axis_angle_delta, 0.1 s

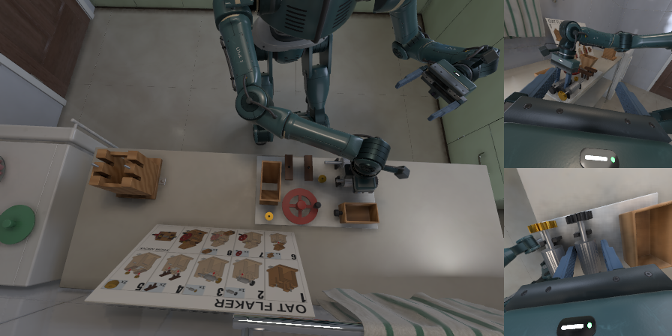R 554 72 37, 10 20 -97, 98 -19 6, 46. L 389 218 190, 35 -93 -7, -93 -34 -10, 110. Base. Camera 673 -250 739, -29 2 -96, 14 99 -2

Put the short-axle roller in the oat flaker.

right position: 0.0 -0.1 0.0; rotation: 0.01 0.12 -0.99 0.1; gripper: 2.5
base: 0.0 0.0 0.0
